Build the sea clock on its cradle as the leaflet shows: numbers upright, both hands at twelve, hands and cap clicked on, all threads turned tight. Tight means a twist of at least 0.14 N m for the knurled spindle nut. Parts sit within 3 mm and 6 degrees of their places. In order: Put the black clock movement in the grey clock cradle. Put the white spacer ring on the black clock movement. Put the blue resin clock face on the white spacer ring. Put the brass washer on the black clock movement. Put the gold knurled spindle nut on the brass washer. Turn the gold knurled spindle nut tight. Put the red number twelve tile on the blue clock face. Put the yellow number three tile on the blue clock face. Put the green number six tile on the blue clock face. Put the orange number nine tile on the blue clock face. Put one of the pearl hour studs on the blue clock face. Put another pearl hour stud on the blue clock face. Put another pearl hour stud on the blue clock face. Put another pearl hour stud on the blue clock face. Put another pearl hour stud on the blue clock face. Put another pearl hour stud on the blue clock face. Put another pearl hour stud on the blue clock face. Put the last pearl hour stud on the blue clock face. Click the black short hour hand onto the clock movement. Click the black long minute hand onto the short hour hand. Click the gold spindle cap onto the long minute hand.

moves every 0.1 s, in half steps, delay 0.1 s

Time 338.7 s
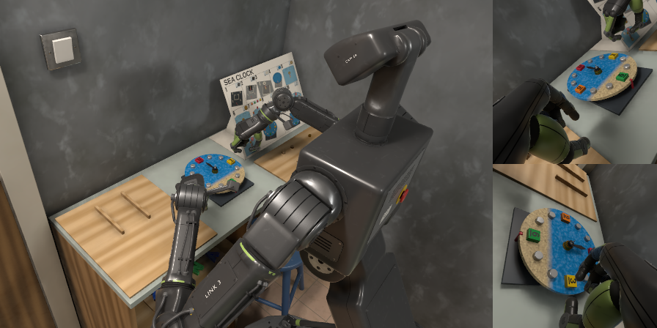C538 R517698516495600506405497469013t518527606i518567608m506543574r490540566l479540559e611675511 L484695449517594531530525408014t515474624i515432625m506457574r490459566l478461560e481680339

R568504537497536503500
R568506537497534503500
R568506537497534500500
R568506537497536500500e563486474
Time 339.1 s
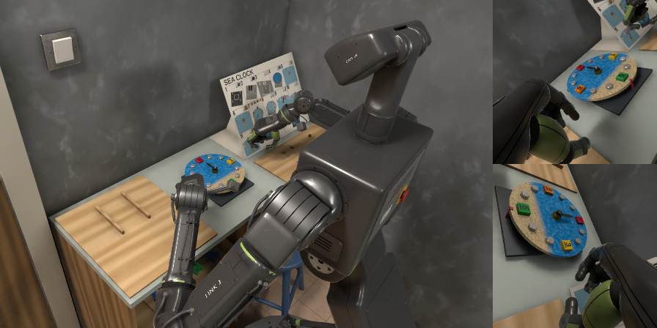C538 R530699523494600506400495492013t518527606i518567608m506543574r490540566l479540559e629671507 L484695449517594531530525408014t515474624i515432625m506457574r490459566l478461560e481680339

R569504536499536502500e559490469
R569504536499536502500e555492465
R569504536497534500500
R568506537497534500500
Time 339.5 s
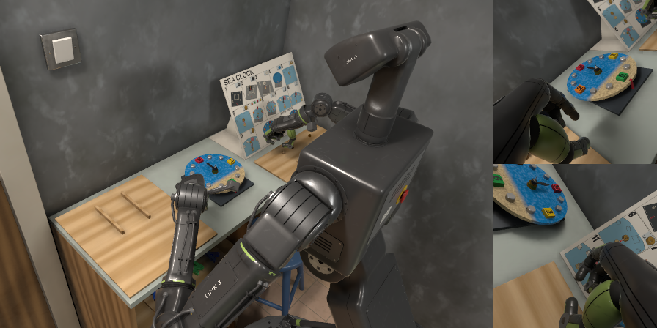C538 R547701533494600506403493523013t518527606i518567608m506543574r490540566l479540559e642669500 L484695449517594531530525408014t515474624i515432625m506457574r490459566l478461560e481681339

R568506537497536500500
R568504537499536502500
R566504536499536502500
R568506537497534500500
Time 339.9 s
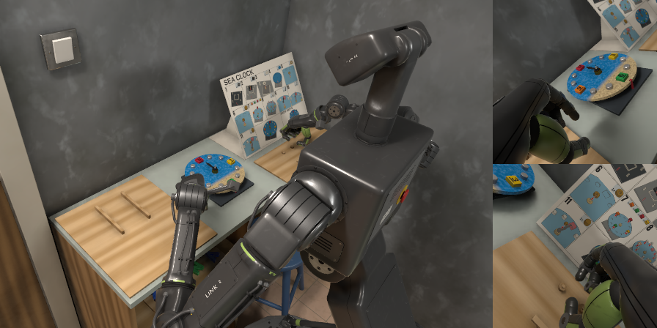C538 R562702541494600505412492547013t518527606i518567608m506543574r490540566l479540559e650669491 L484695449517594531530525408014t515474624i515432625m506457574r490459566l478461560e481680339

R572506538498530499500
R575508541500524500500
R572516538500514500500
R563526534
